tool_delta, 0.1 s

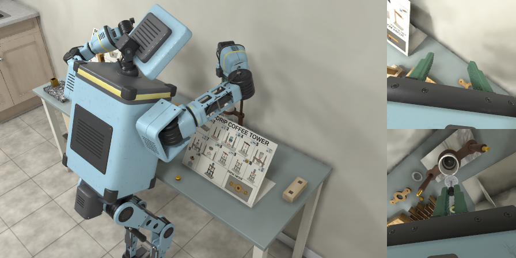R 133 911 1501, 0 100 0, 46 0 -89, 11. L -314 834 1859, 20 71 68, 96 0 -28, 68. Base. Camera 1207, -2 61 79, 100 3 0

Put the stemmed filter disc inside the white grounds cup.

R509499503500505499489 L500500500
